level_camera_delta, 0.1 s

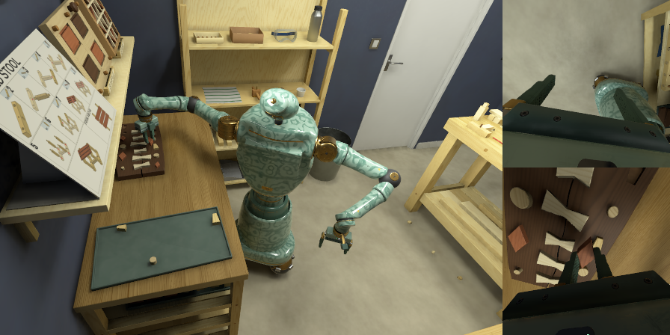R -470 914 1272, 0 100 -1, 59 0 81, 28. L 488 1168 823, 0 100 0, -97 0 26, 110. Base. Camera 1869, 5 64 76, 100 -8 0

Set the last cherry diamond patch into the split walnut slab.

R488500551501499500472 L500500499 B500500500
